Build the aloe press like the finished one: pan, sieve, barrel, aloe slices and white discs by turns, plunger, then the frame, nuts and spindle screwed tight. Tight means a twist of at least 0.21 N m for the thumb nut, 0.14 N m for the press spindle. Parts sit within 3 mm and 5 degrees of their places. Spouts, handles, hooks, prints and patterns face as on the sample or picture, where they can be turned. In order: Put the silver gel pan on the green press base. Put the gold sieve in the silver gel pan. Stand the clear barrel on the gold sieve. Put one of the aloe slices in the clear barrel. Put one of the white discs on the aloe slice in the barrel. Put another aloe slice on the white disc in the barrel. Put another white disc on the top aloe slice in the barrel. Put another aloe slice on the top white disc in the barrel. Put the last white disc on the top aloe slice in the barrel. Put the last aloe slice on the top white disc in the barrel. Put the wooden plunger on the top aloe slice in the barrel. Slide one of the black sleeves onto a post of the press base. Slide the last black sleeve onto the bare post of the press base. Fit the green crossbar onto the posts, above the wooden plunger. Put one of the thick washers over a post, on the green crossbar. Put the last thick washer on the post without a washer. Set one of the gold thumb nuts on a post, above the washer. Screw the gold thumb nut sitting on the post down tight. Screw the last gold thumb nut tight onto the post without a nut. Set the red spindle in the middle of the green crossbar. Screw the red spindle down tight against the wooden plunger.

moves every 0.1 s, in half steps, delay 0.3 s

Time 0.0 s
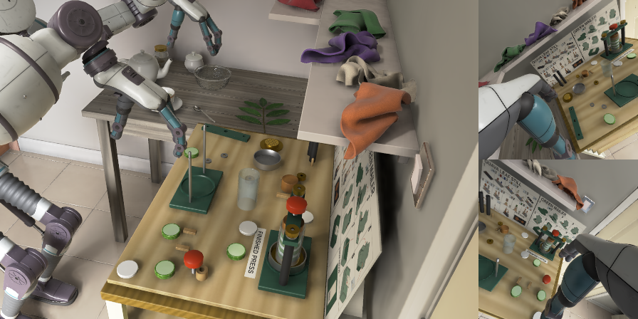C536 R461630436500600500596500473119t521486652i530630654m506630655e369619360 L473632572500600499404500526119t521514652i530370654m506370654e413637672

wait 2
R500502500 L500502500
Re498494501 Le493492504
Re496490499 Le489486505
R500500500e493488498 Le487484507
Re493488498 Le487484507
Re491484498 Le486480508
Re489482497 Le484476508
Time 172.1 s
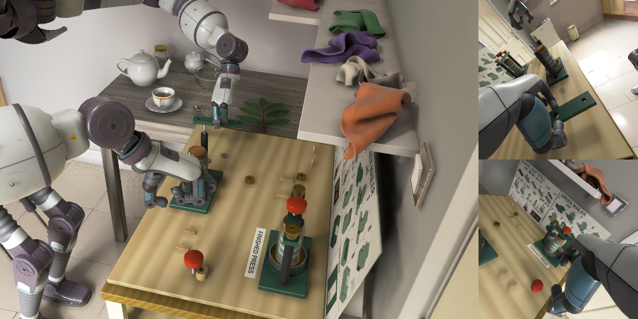C536 R479657415502600501599498512029t524524634i525592635m508554593e354609351 L497693561500600499504501600013t524466633i527420636m509445579e429615668

L480452449500464500500
L482452447498464500500e511482493
L482452447498464500500
L484454446500464500500
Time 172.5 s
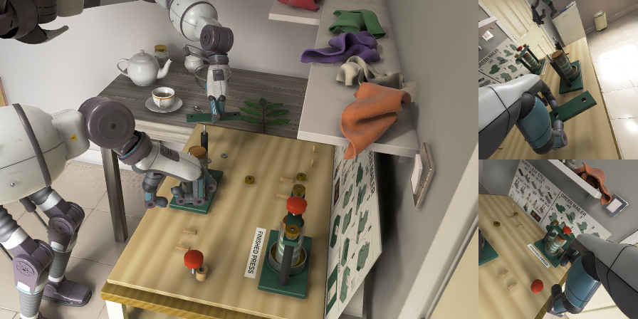C536 R479657415502600501599498512029t524524634i525592635m508554593e354609351 L493682550501600499477501597014t524466633i527420636m509444579e427612670

L483458444500464500500
L485458442500462500500
L485460442500462500500
L484464440500464498500
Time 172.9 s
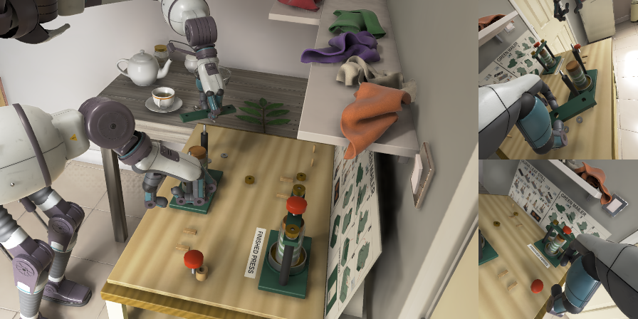C536 R479657415502600501599498512029t524524634i525592635m508554593e355609351 L489672539501600499452501587014t524466633i527420636m509444579e431609668

L486466438500464498500e558496448
L487468435500464500500e566494436
L489474433500464500500e570498421
L492480430500464500500e572502410
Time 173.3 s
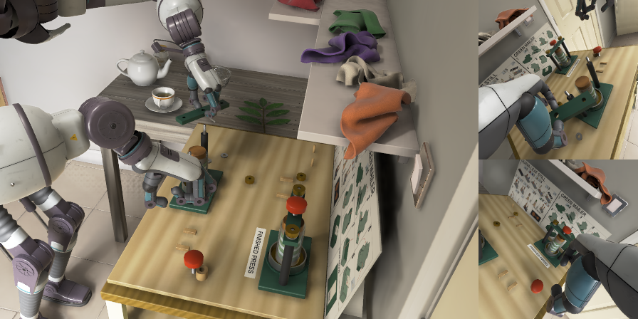C536 R479657415502600501599498512029t524524634i525592635m508554593e355609351 L486664526502600499429501571014t524466633i527420636m509444579e441610660

L494486428500464500500e572502400
L496492427502464500500e570502392
L497500433502468500500e559504399
L499506443500472500500e545506410
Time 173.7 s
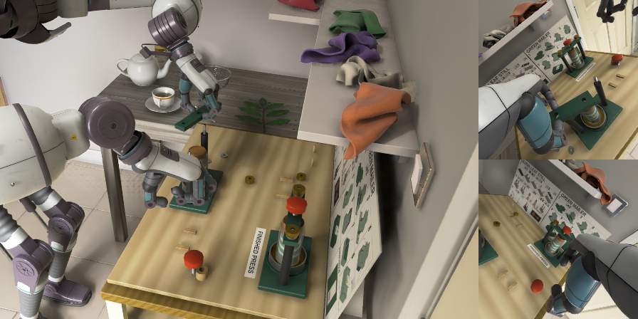C536 R479657415502600501599498512029t524524634i525592635m508554593e355609351 L484659513501600499414501552014t524466633i527420636m509444579e455609644

L501510457500478500500
L504508470502484500500
L502504483502490500500
L500502492
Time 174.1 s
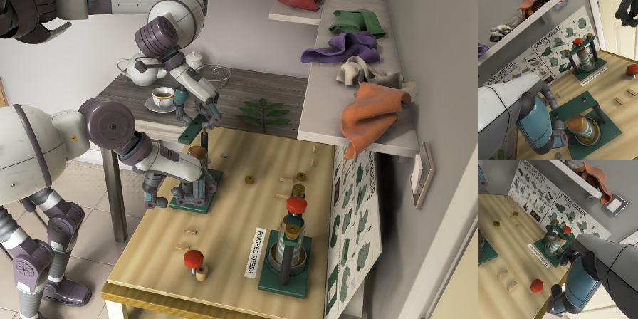C536 R479657415502600501599498512029t524524634i525592635m508554593e355609351 L483659497501600500404501527014t524466633i527420636m509444579e468610623

hold
hold
hold
L500510500498498498500
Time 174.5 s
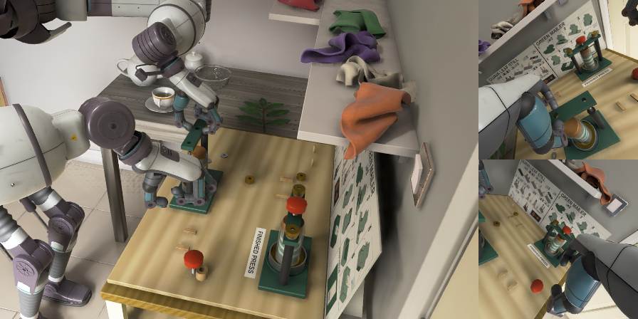C536 R479657415502600501599498512029t524524634i525592635m508554593e355609351 L484660494501600501402501521014t524466633i527420636m509444579e471611615

L498520502495496497500
L498516502
hold
hold
hold
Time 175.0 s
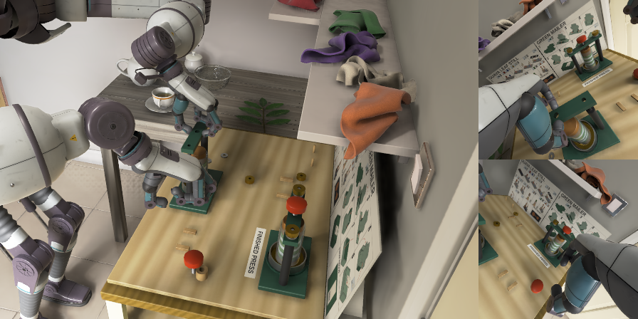C536 R479657415502600501599498512029t524524634i525592635m508554593e354609351 L483663494502600499402503519014t524466633i527420636m509444579e471613615

hold
L502504500
L502508500
L502510500
L500510500
L500510500
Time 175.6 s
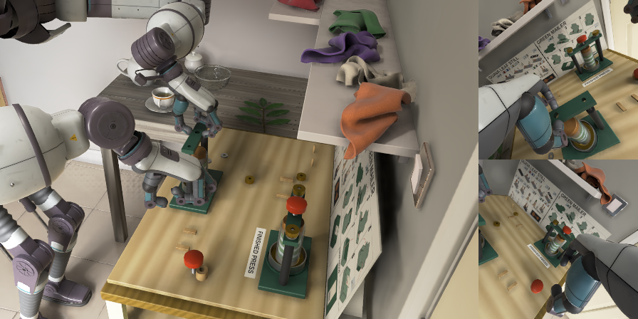C536 R479657415502600501599498512029t524524634i525592635m508554593e354609351 L484664494502600499402503519014t524466633i527420636m509444579e471614616

L500510500
L500510500
L498510500e500498498
L500508498
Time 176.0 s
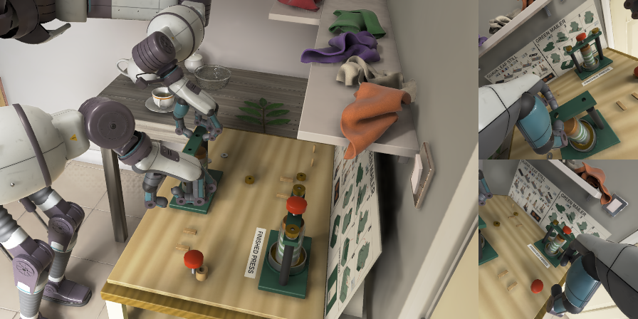C536 R479657415502600501599498512029t524524634i525592635m508554593e354609351 L484666494502600499402503519014t524466633i527420636m509444579e471615616

L500508498
L500510500
L500510500
L500510500
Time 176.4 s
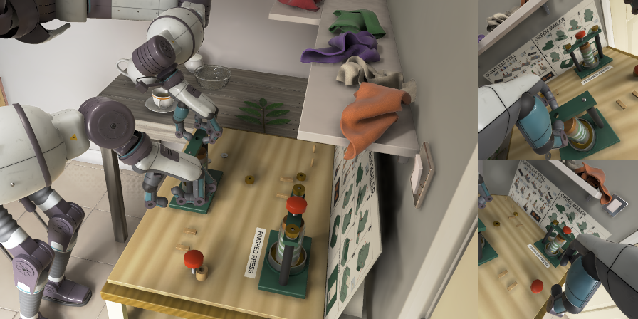C536 R479657415502600501599497512029t524524634i525592635m508554593e354609351 L484668494503600499402503519014t524466633i527420636m509444579e471616615

L500512500
L500510500t503483492
L500508500
L500498500
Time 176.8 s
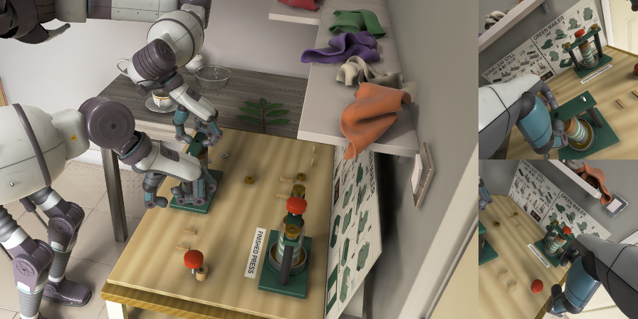C536 R479657415502600501599498512029t524524634i525592635m508554593e354609351 L484671494502600499402503519014t525466633i527420636m509444579e470617615

hold
hold
hold
hold
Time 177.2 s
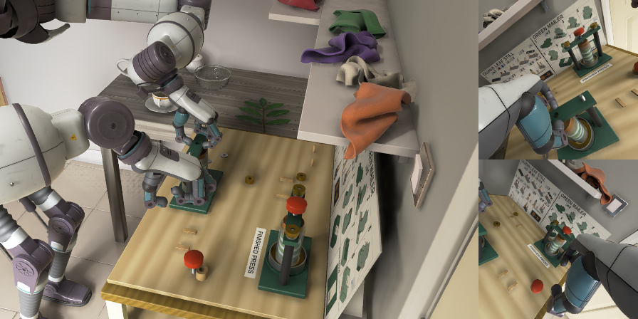C536 R479657415502600501599497512029t524524634i525592635m508554593e354609351 L484672494502600499402503519014t525466633i527420636m509444579e470618615

hold
L500500500t502486495i502514493
L500500500500498500500t501495498i501506498
Lt500501500i500500501
Li500499500
Lt500501500
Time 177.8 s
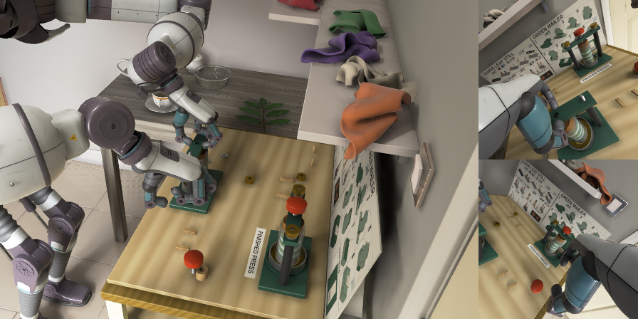C536 R479657415502600501599497512029t524524634i525592635m508554593e354609351 L484672494503600499402503519014t525466633i527420636m509444579e470618615

Lt500501500i500499499
Lt500503500i500498499
Lt500507501i499493499m500501503
Lt499505499i498494499m500501508
Lt499501500i498497500m500502509
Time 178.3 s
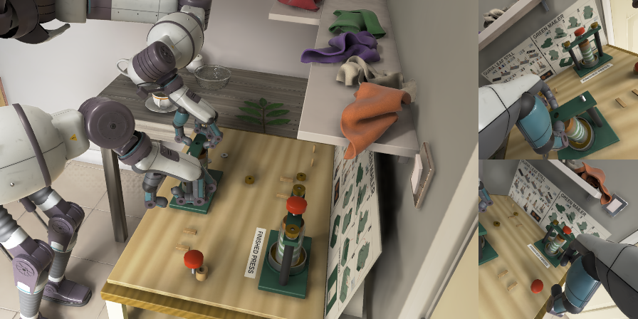C536 R479657415502600501599498512029t524524634i525592635m508554593e354609351 L484672494502600499402503519017t525468634i527417636m509444579e470618615

Lt499498499i499500500m500500509
L500488500t500498500
L500474502m500499504
L501466512m500500502
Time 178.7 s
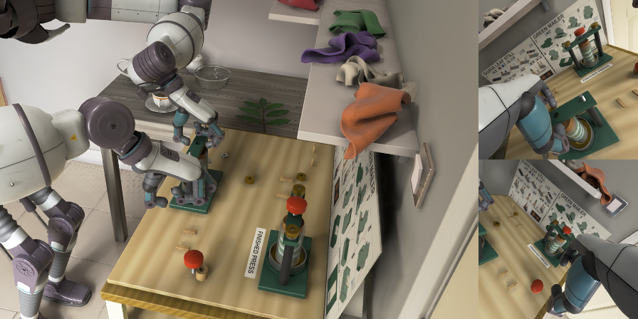C536 R479657415502600501599498512029t524524634i525592635m508554593e354609351 L484672494502600499402503519024t524473633i525412635m509446587e470618615

L501468524
L503480522
hold
hold
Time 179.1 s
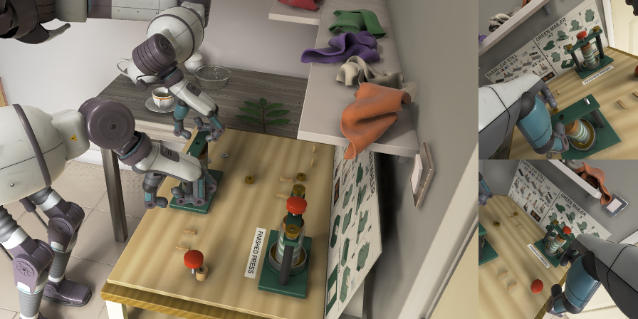C536 R479657415502600501599498512029t524524634i525592635m508554593e354609351 L484667495503600498402503519023t524471633i525412635m509446593e470616616

hold
hold
L504494516t500499500i500501500
L508488535t500496500i501505500e485486534
